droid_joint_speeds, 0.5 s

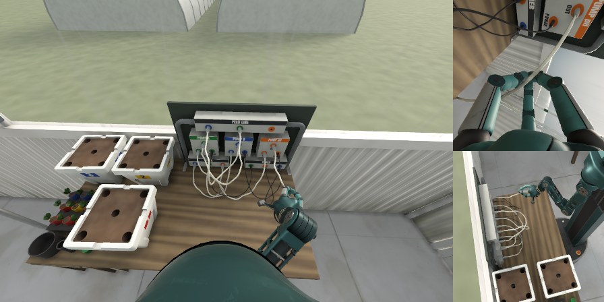R joints 56 2 132 23 -110 2, 393 -299 960, 76 -51 -39, 13 -47 87, 0, tips 0 -8 151, 4 2 152, -6 4 154. Torso joints 661. Base. Camera 109 -8 1555, 67 -7 -74, -10 -100 0

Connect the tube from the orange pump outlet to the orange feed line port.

[-0.02, -0.01, 0.00, -0.03, 0.00, -0.01, 0.91, 0.000, 0.000, 0.000, 0.000, 0.000, 0.000, 0.000, 0.000, 0.000, 0.000, 0.000, 0.000, 0.000]
